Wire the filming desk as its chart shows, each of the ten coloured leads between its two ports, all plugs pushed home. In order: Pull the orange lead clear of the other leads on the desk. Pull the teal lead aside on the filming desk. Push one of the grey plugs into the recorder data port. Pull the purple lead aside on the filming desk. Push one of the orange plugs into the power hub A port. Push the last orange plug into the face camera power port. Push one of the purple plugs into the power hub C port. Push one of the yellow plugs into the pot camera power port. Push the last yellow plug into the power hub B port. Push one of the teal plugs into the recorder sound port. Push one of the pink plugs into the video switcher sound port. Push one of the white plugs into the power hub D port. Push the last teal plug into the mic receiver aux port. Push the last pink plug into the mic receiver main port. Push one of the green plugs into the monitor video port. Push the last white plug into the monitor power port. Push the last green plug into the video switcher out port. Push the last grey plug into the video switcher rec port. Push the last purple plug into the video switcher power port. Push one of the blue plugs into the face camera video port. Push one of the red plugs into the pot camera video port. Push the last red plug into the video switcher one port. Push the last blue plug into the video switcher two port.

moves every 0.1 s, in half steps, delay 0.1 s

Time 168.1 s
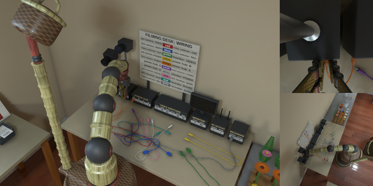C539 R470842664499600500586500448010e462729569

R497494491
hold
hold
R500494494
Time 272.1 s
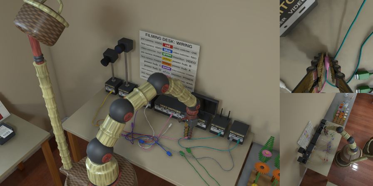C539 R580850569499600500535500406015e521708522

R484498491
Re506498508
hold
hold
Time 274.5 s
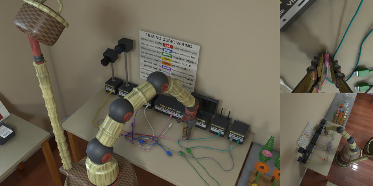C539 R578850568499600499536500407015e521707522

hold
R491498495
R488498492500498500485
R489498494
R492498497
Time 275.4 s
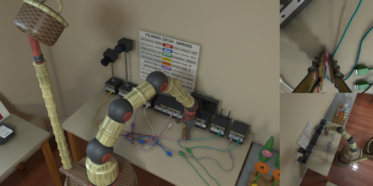C539 R577850567499600499537500407011e520706522

hold
hold
hold
R496478499
R498456499
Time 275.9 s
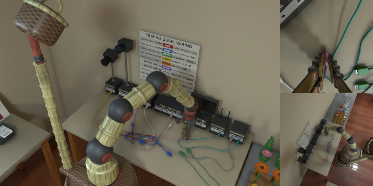C539 R577849567499600499536500407011e520705521

R509432499500496500500
R522424497500488500500
R552436494500474500500
R581460491500460500500
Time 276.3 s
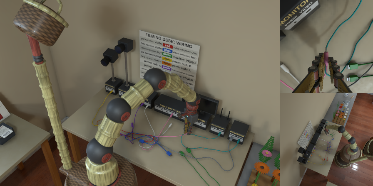C539 R582835567499600500546500411011e519699518

R599486488500452500500
R604500490501450498500
R600506491501452496500
R590510494504456495500
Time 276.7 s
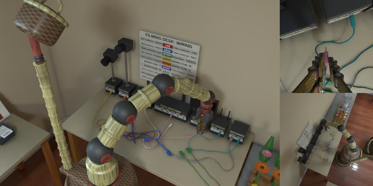C539 R605835564499600499575500434011e530709516

R570516506503466497500
R549526516501478496500
R530528523
R515520520501496498500
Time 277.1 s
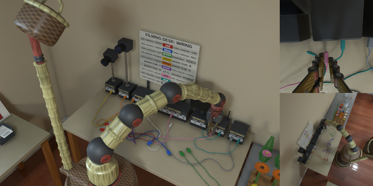C539 R617840567500600500585500448011e538721518

R503508509501498498500
hold
hold
hold
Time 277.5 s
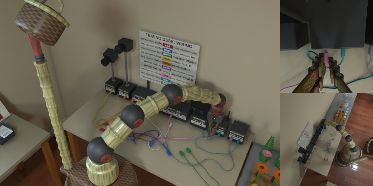C539 R618842568501600500586500449011e538723519

hold
hold
R499496504
R500494506
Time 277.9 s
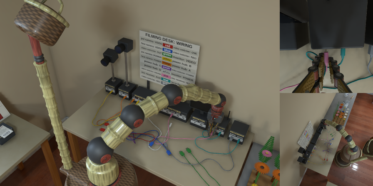C539 R618842568501600500586500449011e538723519

R502494507
R502496507
R503498509
R503498511
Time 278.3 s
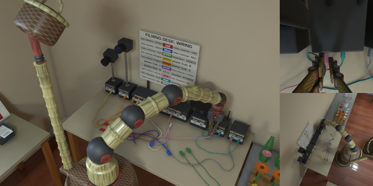C539 R619842570500600500586500449011e539725520

R504496512
R508496515
R507496517
R509496518
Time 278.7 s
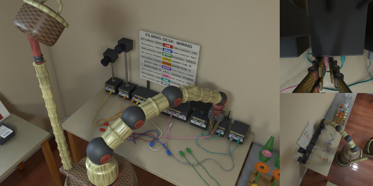C539 R620842572500600499586500449011e540729522

R509498518
R503496509
R499496502
R495496496
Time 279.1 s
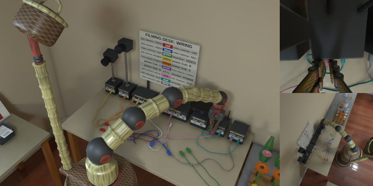C539 R621842573500600499586500449011e540729522

R495494496
R495494496
hold
hold
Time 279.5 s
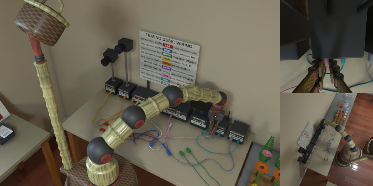C539 R621842572501600500586500449011e539727521

R495494496500500500513
hold
hold
hold
hold
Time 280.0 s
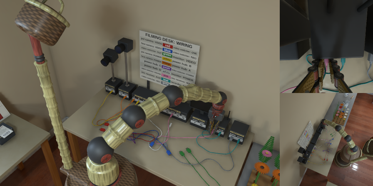C539 R621842572500600500586500449013e539727521

hold
R495488496
R491470489
R478452472501494498500
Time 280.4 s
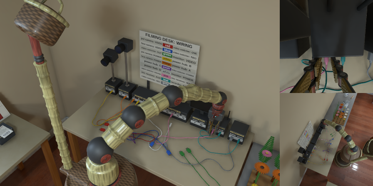C539 R620841572500600500586500449024e539726521

R457446452500484500500
R438452439500468500508
R425466440500450500500
R420476442499440502500
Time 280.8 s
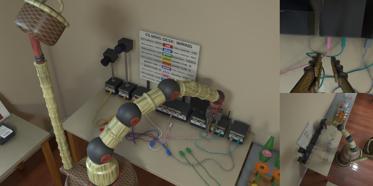C539 R610831561502600501594499465024e530706513

R420478442497436501500
R420478442497434501500
R418478441497436501500
R422482443499440502500
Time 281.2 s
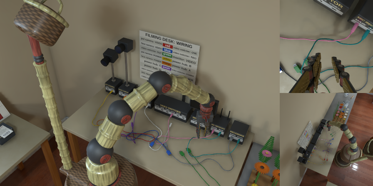C539 R595827550502600501600498507032e521695507

R430490450499446502500
R449504462497460501500
R471518480497478501500
R487520494499490502500
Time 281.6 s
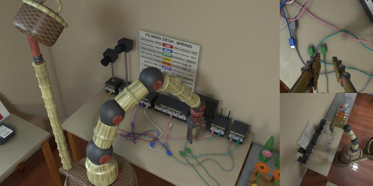C539 R580826540502600501590498545032e513686501

hold
R496496499
hold
hold
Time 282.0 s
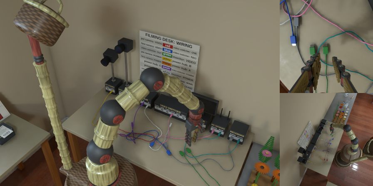C539 R579829539501600501587499548032e513687501

hold
R500518500
R500538500
R500554500
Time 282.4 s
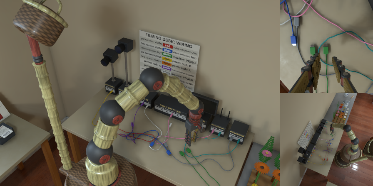C539 R579830539501600501588499548032e514688502

R500560500
R498558499
R498548499
R498532499
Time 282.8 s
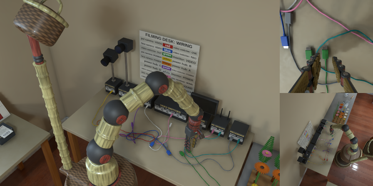C539 R580844539500600500588500548032e520695505

R496520499
R493508496
R491500495
hold
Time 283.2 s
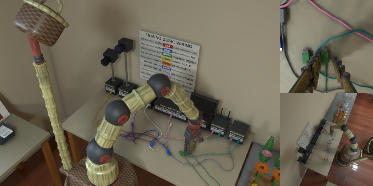C539 R579850539501600501588499548032e522698506

hold
R496496499500500500468
Re511502510
hold
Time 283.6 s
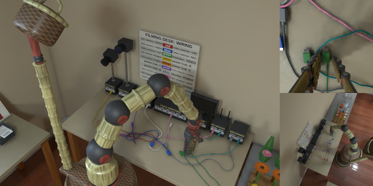C539 R579849539501600501588499548032e522698506

R498498499
hold
hold
hold
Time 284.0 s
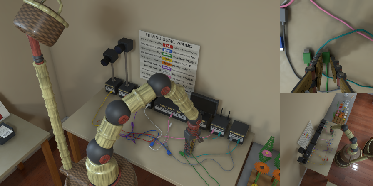C539 R579850539501600501588499548020e522698506

hold
hold
hold
R498474499
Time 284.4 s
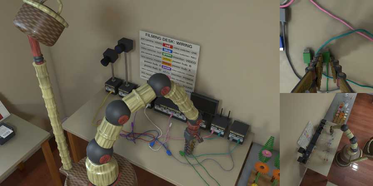C539 R579850539501600501588499548019e522698506

R497452501500502500500
R501428509500508500500
R504422518499518502500
R518436542499536502500
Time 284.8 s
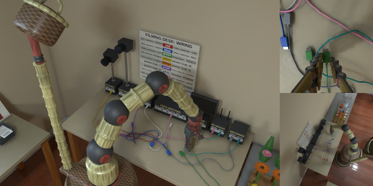C539 R579839540501600501590499544019e517691504

R528464562499552502500
R532488574500560500500
R532500576501560498500
R531502571501560498500
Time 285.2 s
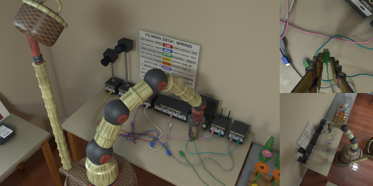C539 R586833554500600500600500507019e520696511

R529502571503560499500
R529506571503558499500
R530512569503554499500
R530520563503540499500
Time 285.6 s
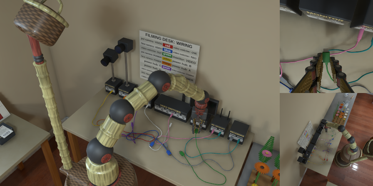C539 R594834570500600500593500463019e525706520

R525526552503524499500
R519524538501512498500
R511518525
R504508512
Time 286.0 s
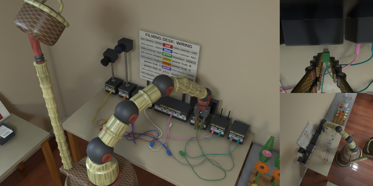C539 R599840579500600500585500448019e528714525

hold
hold
hold
hold
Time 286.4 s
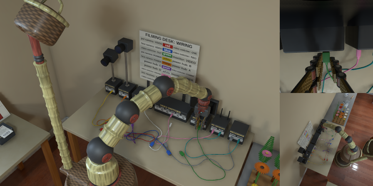C539 R600841581501600501585500448019e529716526

hold
R499496502
R501494504
R502494507
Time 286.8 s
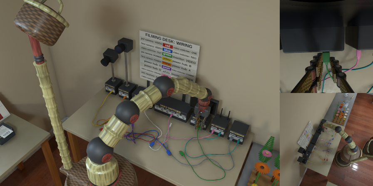C539 R600841581501600501585500448019e529716526

R501494509
R503496509
R504496512503502499500
R507496517
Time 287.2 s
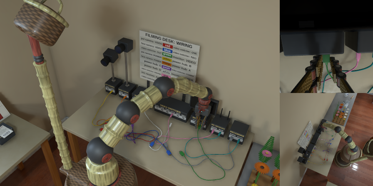C539 R601841583500600500585500448019e530718527

R509496518
R509496518
R503496509
R499496502
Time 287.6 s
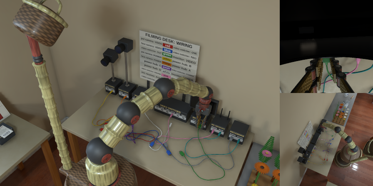C539 R602841584500600500585500448019e530720528

R495496496
R496496494
hold
R495496496
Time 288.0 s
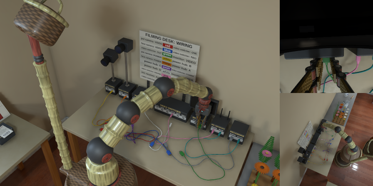C539 R602841584501600502585500448019e529718527

hold
R495496496500500500513
hold
hold
hold
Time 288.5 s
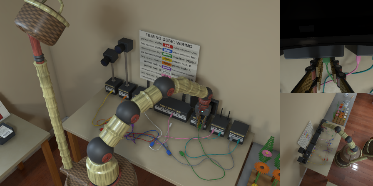C539 R602841584501600502585500448019e529717527

hold
hold
hold
hold
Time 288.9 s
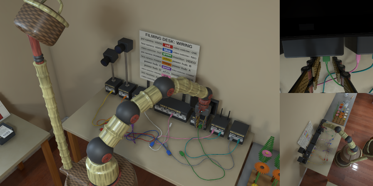C539 R601841583501600502585500447032e529718527

R496492499
R491476489
R479460480
R449452483500496500500
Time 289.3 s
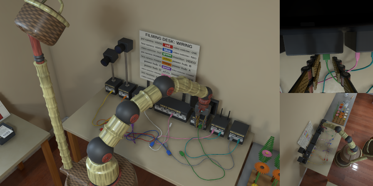C539 R600837582501600502585500447032e527713525

R418454494498494499492
R399462517498492499500
R389472537497490501500
R388476547499490502500
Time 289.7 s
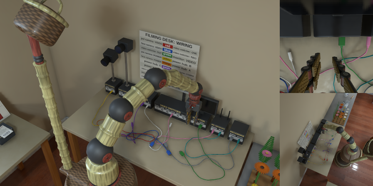C539 R579829585502600501588499453032e515700525

R388478545499490502500
R396482541499490502500
R407488534499492502500
R436504523499494502500
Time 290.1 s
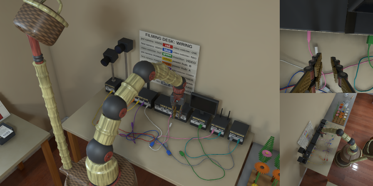C539 R557826595502600500591499459024e503694529

R467520512
R490516505501498503500
hold
hold
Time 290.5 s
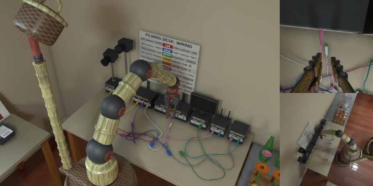C539 R553830597501600500592499461024e501695531

R497496495
R499500497500500500491
R503516505
R505536510
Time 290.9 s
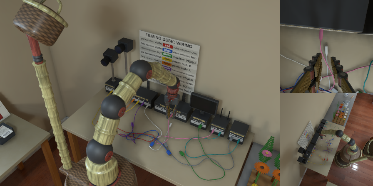C539 R553831597501600500592499461024e502696532

R506554513
R508560515502500501500
R504558508
R500550500
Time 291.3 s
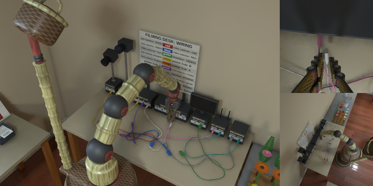C539 R555844600500600500592500461015e506706537

R497538495
R496532492
R496520488
R494500485
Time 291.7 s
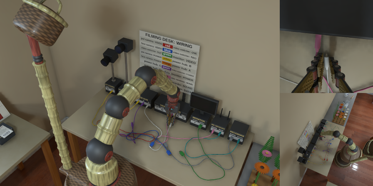C539 R554851600500600501592500461015e507709538

R492494480
R492494480
hold
hold
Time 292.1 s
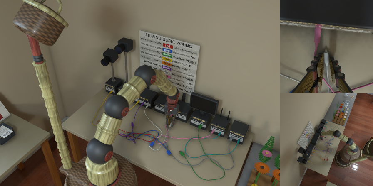C539 R553850596500600501592500461015e507707537

hold
hold
hold
R499494496
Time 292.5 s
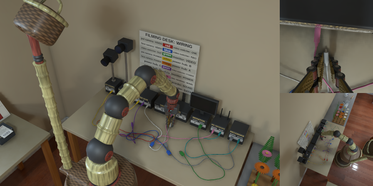C539 R553851597500600501592500461015e507707537

hold
hold
hold
R499498497500498500500
R499498497500498500485
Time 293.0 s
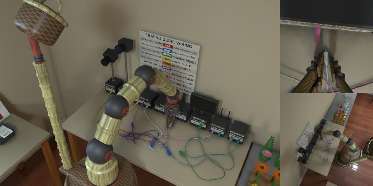C539 R553850596500600501592500461015e507707537

R499496497500498500500
hold
hold
hold
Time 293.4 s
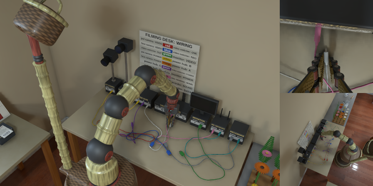C539 R553850596500600501592500462011e507707537

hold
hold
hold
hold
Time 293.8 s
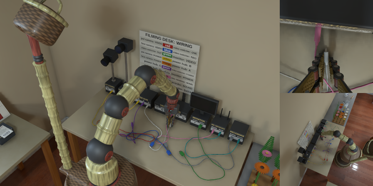C539 R553850596500600501592500462011e507707537

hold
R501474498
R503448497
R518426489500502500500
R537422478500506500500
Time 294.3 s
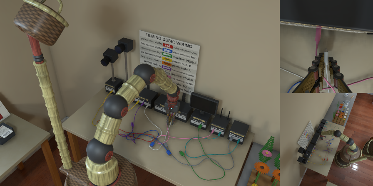C539 R554841595501600501592500461010e505702533

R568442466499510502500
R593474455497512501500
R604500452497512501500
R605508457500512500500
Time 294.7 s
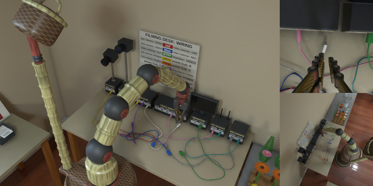C539 R573834587499600500589501454007e513702527

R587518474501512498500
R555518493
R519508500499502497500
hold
